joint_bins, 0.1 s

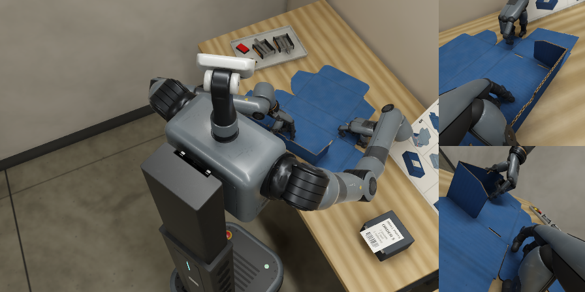R joints 38 23 -20 54 81 -79 -87, 596 -152 806, 0 19 -98, -3 98 19, 30, tips 18 15 108, 27 78 109, 6 44 75, -13 40 67. L joints 20 46 -55 117 42 -63 46, 417 54 831, -41 -16 -90, -86 40 32, 75, tips 16 21 117, 28 -96 126, 6 -44 75, -13 -40 66. Torso joints 726. Base. Camera -396 -409 2219, 39 38 -84, 65 -76 -5

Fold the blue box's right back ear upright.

128 127 128 128 128 128 129 77 128 128 128 128 128 128 128 128 128 128 128 128 128 128 128 128 128 128 128 159 128 128 128 128 128 128 128 128 128 128 128 128 128 128 128 128
